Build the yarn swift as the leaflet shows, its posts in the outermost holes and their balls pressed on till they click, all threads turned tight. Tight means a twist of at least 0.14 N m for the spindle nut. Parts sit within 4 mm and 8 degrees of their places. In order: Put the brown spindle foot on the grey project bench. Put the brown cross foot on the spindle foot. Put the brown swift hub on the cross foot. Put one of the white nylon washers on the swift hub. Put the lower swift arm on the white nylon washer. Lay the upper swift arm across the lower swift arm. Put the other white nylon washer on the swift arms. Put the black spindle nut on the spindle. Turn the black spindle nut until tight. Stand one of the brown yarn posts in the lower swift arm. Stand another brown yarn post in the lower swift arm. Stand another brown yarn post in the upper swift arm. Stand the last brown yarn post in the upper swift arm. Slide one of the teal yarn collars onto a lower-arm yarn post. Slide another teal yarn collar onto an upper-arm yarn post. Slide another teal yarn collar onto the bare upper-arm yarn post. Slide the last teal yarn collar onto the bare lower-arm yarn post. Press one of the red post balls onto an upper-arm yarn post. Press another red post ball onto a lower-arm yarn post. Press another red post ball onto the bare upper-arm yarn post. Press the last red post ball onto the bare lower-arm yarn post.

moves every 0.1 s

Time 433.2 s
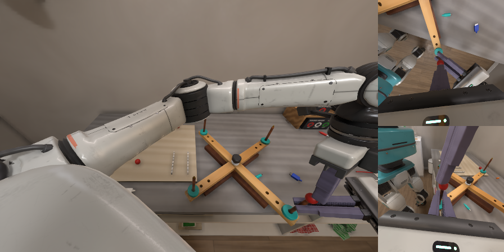C540 R577600284415549520524502597009e624551198 L581583281512596476589500545000e503536317 E536540

hold
R500493501 L498511500
R500496501 L498507500
R501500501502500502500 L499504500
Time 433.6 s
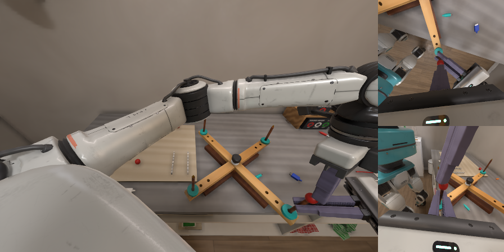C540 R576600284415548520523501597009e624551198 L581583281512597477589500545000e503536317 E536540

R501503501 L499501501500500501537
R501504500 L499500501500500500500
L499500500
R500504499
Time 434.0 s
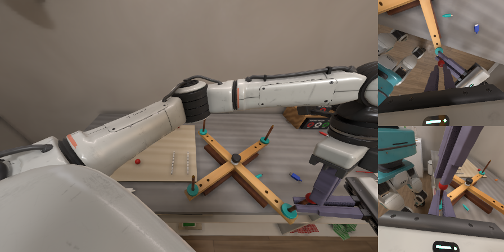C540 R577600284414547521523500597009e624552198 L581583282512597477589500545025e503536317 E536540

hold
hold
L500501500
L500508501
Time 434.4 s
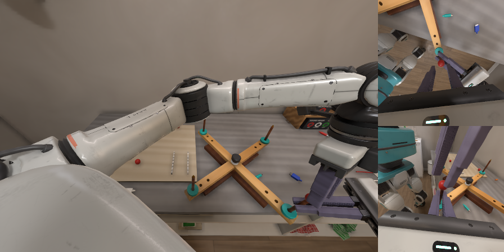C540 R577600284414547521523500597009e624552198 L581583282512597477589500545037e503536317 E536540

L499515502
L499517502e497506503
L499516501
L500510500
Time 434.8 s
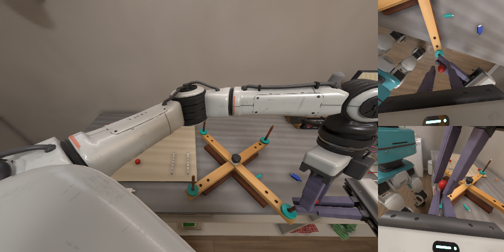C540 R577601284414547521523500597009e624552198 L580590282511597477589500545037e502539318 E536540

hold
hold
L500499500500500500463
hold
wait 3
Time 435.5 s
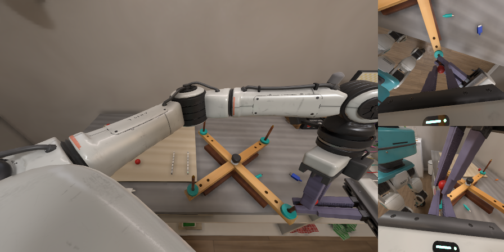C540 R577601284414547520523500597009e624552198 L580590282512597477589500545023e502540318 E536540

hold
hold
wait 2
R501501501 L500499500
R501502501 L501499500
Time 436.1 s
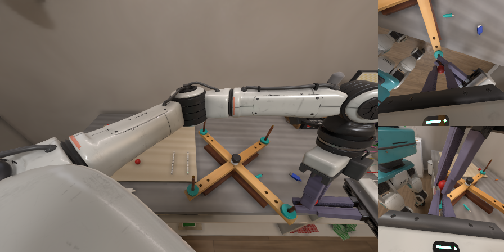C540 R577601284414547521523500597009e624552198 L581590282512597477589500545023e502540318 E536540

R501503500
L499498499
R500502500
hold
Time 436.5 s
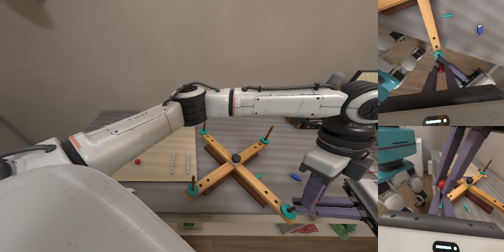C540 R577601284414547521523500597009e624552198 L581591282512597477589500545023e502540318 E536540

L500498500
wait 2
R500501500 L500499499
R500500500500500500526 L500500499500500500515
hold
L500500500
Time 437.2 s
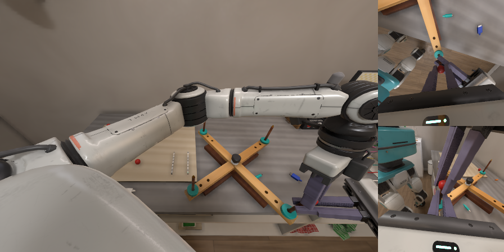C540 R577601284414547521523500597021e624552198 L581591282512597477589500545023e502540318 E536540

hold
hold
hold
R502499500 L500498501
R510494498 L499489501
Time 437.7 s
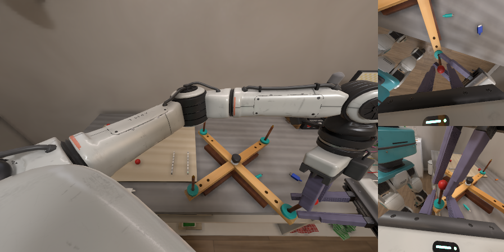C540 R577601284414547521523500597035e624552198 L581590282512597477589500545038e502540318 E536540

R518489496 L496479501
R522482494 L482477507500502500500
R522474494e503486498 L466481513500504500500
R514463497 L455489518500505500500e465498526
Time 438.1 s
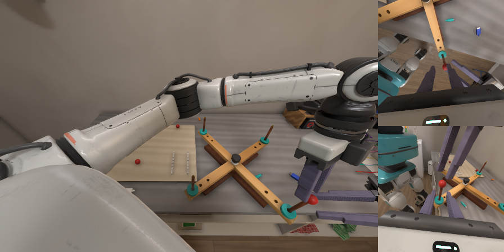C539 R586593282414547521523500597035e625548196 L573581285511597477591500542038e496536323 E536540

R502456501 L451496519500505501500
R485464508 L450500519500505501500
R471479515 L450502519500506501500
R462495520 L450503519500506501500
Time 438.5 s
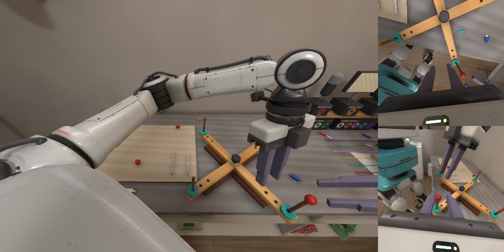C539 R581579285414547521523500597035e625543197 L551581294509597477594499535038e477539333 E536540

R457507521 L450504519500506501500
R454512519 L450507519500506501500e452505511
R454512517e497506518 L450508520500506501500
R453512514e497502516 L450508519500505501500
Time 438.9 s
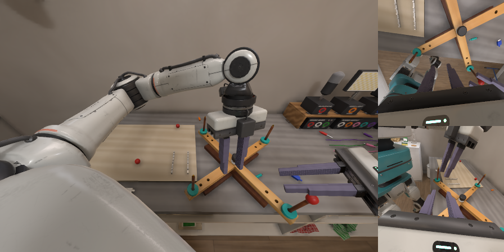C540 R561582293414547520523500597035e624545205 L529582302507597476596499527038e456541338 E536540

R453512512 L451509519500505501500
R452513510 L451511519499506501500
R452513508 L452512519499506501500
R452513504 L452513518500505501500
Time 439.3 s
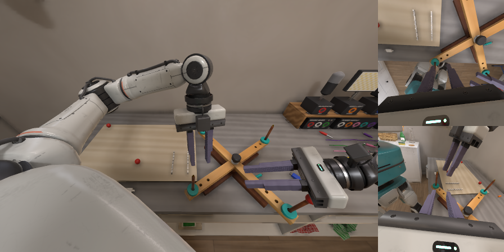C540 R539587298414547520523500597035e622547213 L508587310505597475598499519038e433544336 E536540

R452513502 L452513518500505501500
R454513499 L453515518500505501500
R457512498e492500519 L453516519500505501500
R466509497 L453517518500506501500
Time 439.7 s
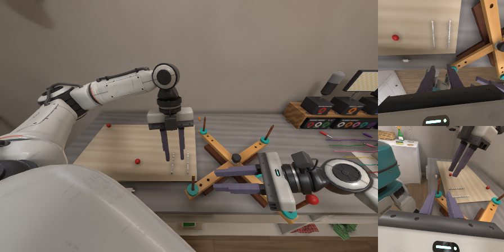C540 R519593298414547520523500597035e618549222 L487594318503597475599500511038e412545328 E536540

R477506497 L454518518500506500500
R488505499 L455520518500505500500
R494505501 L455520518501505501500
L455521518501505501500
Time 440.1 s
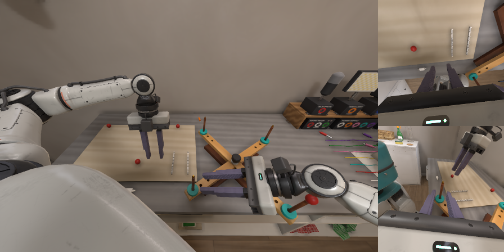C540 R512596297414547521523500597035e616550226 L466602326501597475600500503038e396542316 E536540

R499501500 L456522518500505500500
R500500500 L457522517500505500500
L460521516500504500500
L469517512500503500500
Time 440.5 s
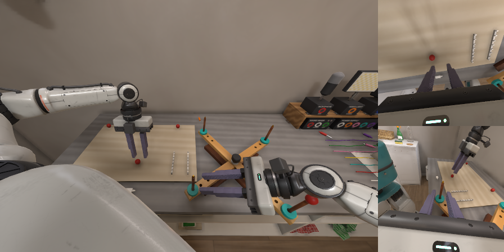C540 R512596297414547521523500597035e616550226 L447612334500597474600500496038e388537307 E536540

L478512508501503501500
L489508503
L497505499
L500503498500500500500
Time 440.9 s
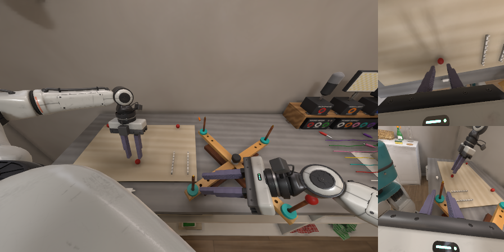C540 R512596297414547521523500597035e616550226 L441616335498597474600500494038e386536305 E536540

hold
hold
L500500500
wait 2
R493504502 L500508500
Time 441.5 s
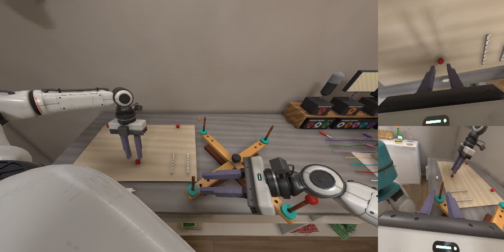C540 R511596297414547521523500597035e616550226 L441617335498597475600500494038e386536305 E536540

R486508504 L501517500
R483510505 L500521500
R483510504 L500520500
R485509503 L500515500
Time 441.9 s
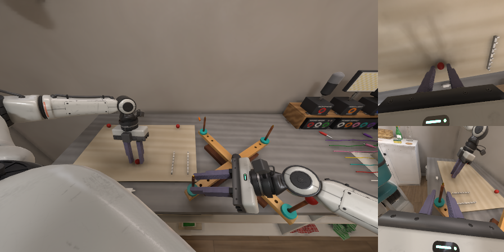C540 R504601299414547520523500597035e613552231 L441625335498597474600500494038e387537307 E536540

R488506503 L500510500
R493503502
hold
hold
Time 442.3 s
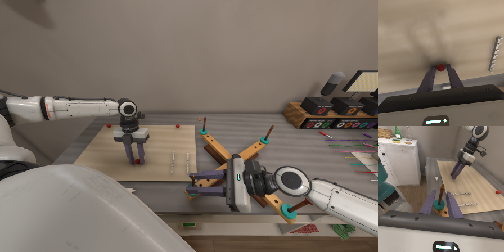C540 R501602300414547521523500597035e611553234 L441627335498597474600500494038e388538307 E536540

R500500500500501500465 L500500501500500500462
hold
L501500500
hold
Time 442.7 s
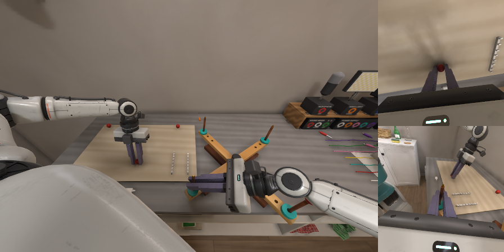C540 R501602300414547521524500597009e611553234 L441627335498597474600500494023e388538307 E536540

hold
hold
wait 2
R501500499 L500489500
L503478498
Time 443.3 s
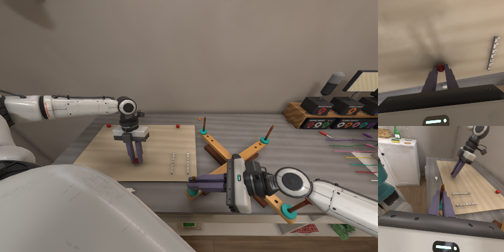C540 R502602300414547521524500597008e611553233 L442624335498597474600500494023e387537307 E536540

L515474490
L529474482
L537475478
L539476477
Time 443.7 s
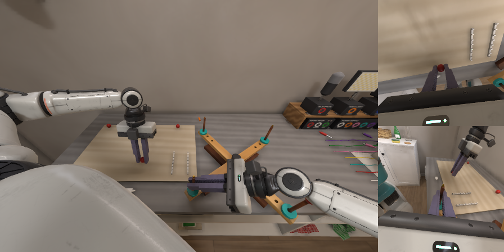C540 R502602300414547521524500597008e611553233 L453614329498597475600500494023e389538309 E536540

L539476477
L539476477
L539476477e525508524
L539476476e529505525
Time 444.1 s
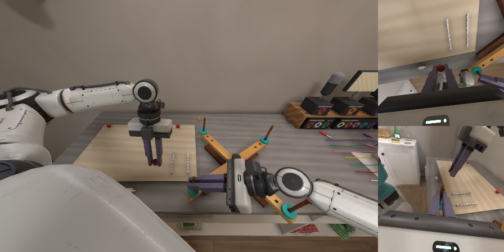C540 R502602300414547521524500597008e611553233 L472602317498597475600501494023e398543319 E536540

L539476477
L539476477
L539476477
L539476477
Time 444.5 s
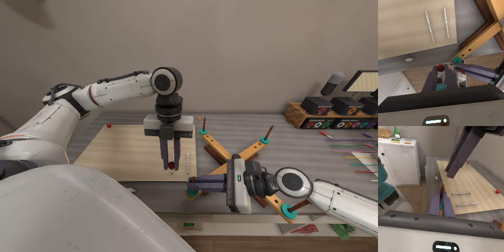C540 R502602300414547521524500597008e611553233 L489591307498597475600501494023e416545330 E536540

L538477478e545495519
L535479479
L527483483
L519488488
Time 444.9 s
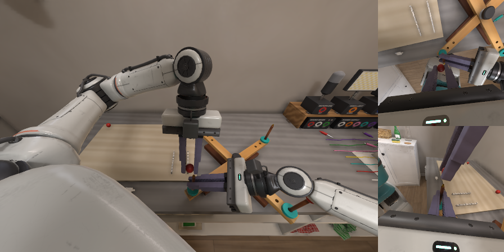C540 R502601300414547521524500597008e611552234 L503581299498597475600501494023e435542337 E536540

L509496493
L503502496
L500505498
L499504499
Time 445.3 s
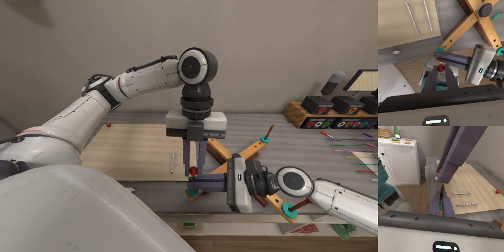C540 R502601300414547521524500597008e611552233 L504582297498597474600500494023e439542337 E536540

hold
L500501499
hold
hold
hold
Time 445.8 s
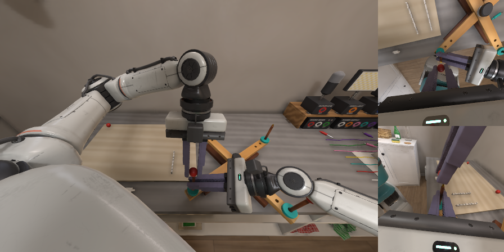C540 R502601300414547521524500597008e611552233 L504582297498597474600500494023e439542337 E536540

L501505502
L502509503
L502509502
L501508501
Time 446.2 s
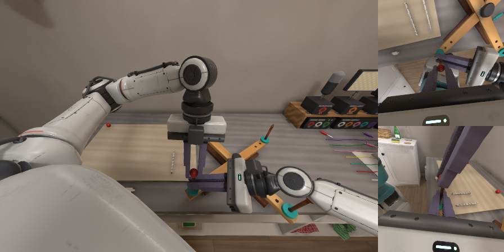C540 R502601300414547521524500597008e611552233 L505585297498597474600500494023e438544337 E536540

L501507500
L500506500500500500513
L500504500
hold
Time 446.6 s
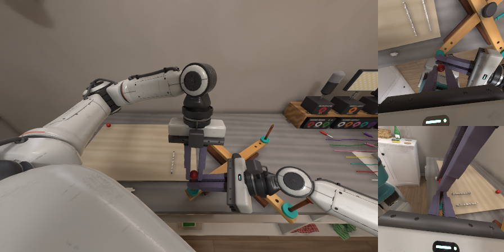C540 R502601300414547521524500597008e611552233 L505588298498597474600500494023e438545337 E536540

hold
L500499500
L500494500
L500488499
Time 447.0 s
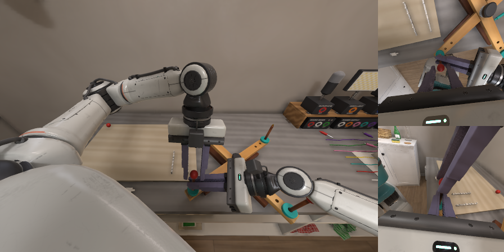C540 R502601300414547521524500597008e611552233 L505587298498597474600500494036e438544337 E536540

L500486498
L500487497
hold
L499498500
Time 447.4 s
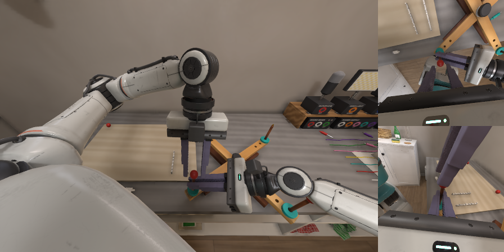C540 R502601300414547521524500597008e611552234 L505582297498597474600500494036e439542338 E536540

hold
L500500500500500500464
hold
hold
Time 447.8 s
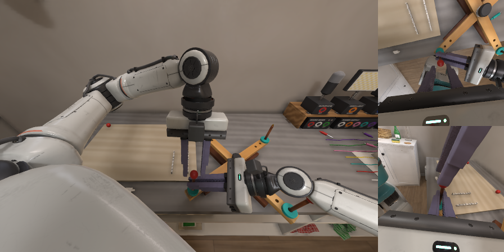C540 R502601300414547521524500597008e611552234 L505582297498597474600500494036e439542337 E536540

hold
hold
hold
L500501500
R500499500 L500503500
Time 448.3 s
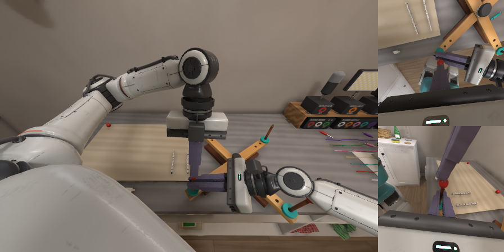C540 R502601300414547521524500597008e611552234 L505582297498597474600500494000e439542337 E536540

R500496500 L500505500
R500492500 L500506500
R500488501 L500509500
R499485501 L500512500
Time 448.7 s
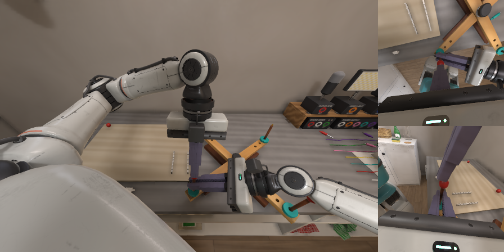C540 R502601299415548520524501597009e611551234 L505582297499597474600500494000e439543337 E536540

R499483502 L499513500
hold
R502484501
Re501498498
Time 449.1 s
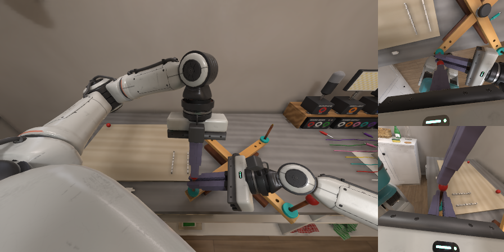C540 R502599299415549520524501597009e612549234 L505583297499597474600499494000e439543337 E536540

R501488501502500503500e500501498
Re500502499
hold
hold
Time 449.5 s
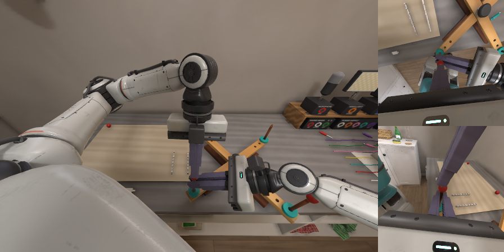C540 R502598299415548520524501597009e612549234 L505584297499597474600499494000e439543337 E536540

hold
hold
L498507499
R501492501 L498503499
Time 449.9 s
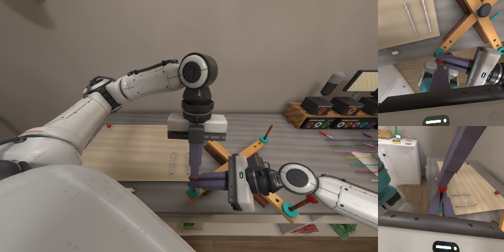C540 R502598299415548521524501597009e612549234 L505583297499597474600499494000e439543337 E536540

R501494501 L499501499
R502497501 L499500499500500501537
R502499500 L499501499
hold
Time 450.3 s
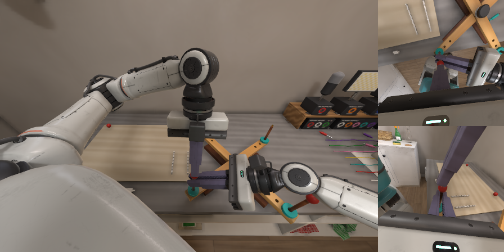C540 R502596300414546521524500597009e612550233 L506582297499597475600500494003e440542337 E536540

hold
L499501499
hold
L500501500
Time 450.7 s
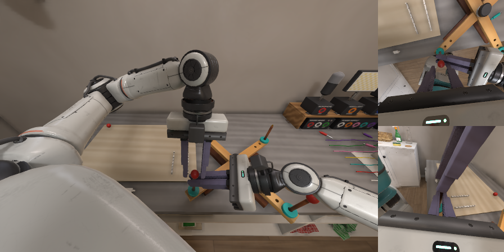C540 R502596300414546521524500597009e612551233 L505583297498597474600500494037e440543337 E536540

L500508502
L500515503
L500517503
L500516501
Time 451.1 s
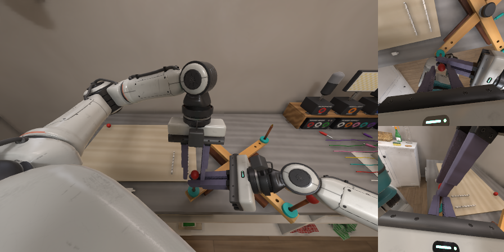C540 R502597299414546521524501597009e612551233 L505588297498597474600500494037e438545337 E536540

L500511501
L500507501500499501463
hold
hold
